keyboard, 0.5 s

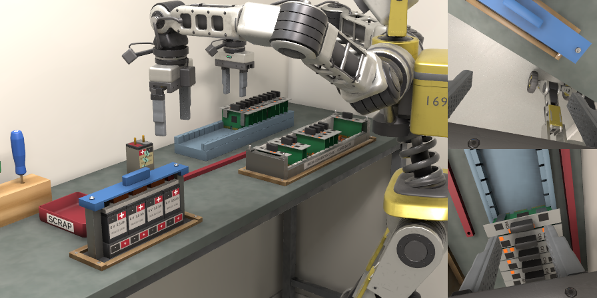R 26 537 2143, 0 100 0, -77 0 63, 50. L -106 423 1441, 0 100 0, 35 0 94, 110. Base. Camera 687, 0 32 95, 100 1 0

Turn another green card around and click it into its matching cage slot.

R> d1 f38
